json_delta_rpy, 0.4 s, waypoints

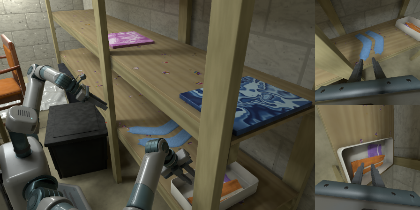R 614 -493 117, 60 -15 -78, 70 -36 61, 26. L 499 137 218, 70 -26 -66, -35 -94 1, 34. Base. Camera 66 -1037 878, 49 73 -47, 83 -56 0

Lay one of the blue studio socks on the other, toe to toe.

{"right": {"position": {"x": 71.8, "y": 164.0, "z": 10.6}, "rotation": {"roll": 23.3, "pitch": -8.9, "yaw": -17.7}, "grip": 0.23}, "left": {"position": {"x": 41.4, "y": -62.5, "z": -46.0}, "rotation": {"roll": 1.9, "pitch": 3.9, "yaw": 10.6}, "grip": 0.24}, "base": {"forward": -0.1, "left": 0.0, "turn_left": 0.0}}
